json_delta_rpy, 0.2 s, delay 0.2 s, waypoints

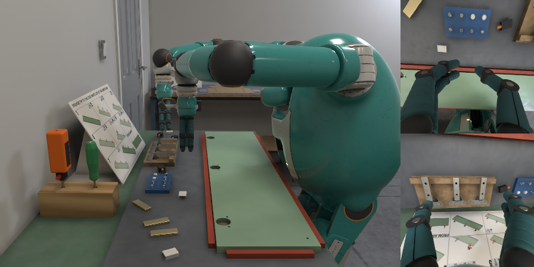R 514 -166 146, -4 12 -99, -7 99 12, 126, tips 0 -75 146, 12 74 147, -12 74 147. L 432 83 147, 0 0 -100, 0 -100 0, 28, tips 0 23 145, 12 -22 146, -12 -22 146. Base. Camera 413 1071 461, -2 -96 -27, -100 2 1

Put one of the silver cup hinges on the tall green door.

{"right": {"position": {"x": 10.3, "y": -14.9, "z": 1.0}, "rotation": {"roll": -6.7, "pitch": -2.0, "yaw": -3.2}, "thumb": {"thumb_x": 0.0, "thumb_y": 0.1, "thumb_z": 0.0}, "index": {"index_x": 0.0, "index_y": -0.1, "index_z": 0.1}, "middle": {"middle_x": 0.0, "middle_y": -0.1, "middle_z": 0.1}}, "left": {"position": {"x": -0.3, "y": 0.0, "z": -0.4}, "rotation": {"roll": 0.0, "pitch": 0.1, "yaw": 0.0}, "thumb": {"thumb_x": 0.0, "thumb_y": 0.3, "thumb_z": 0.4}, "index": {"index_x": 0.0, "index_y": -0.6, "index_z": -0.1}, "middle": {"middle_x": 0.0, "middle_y": -0.4, "middle_z": 0.1}}, "base": {"forward": -0.9, "left": -0.1, "turn_left": 0.0}}
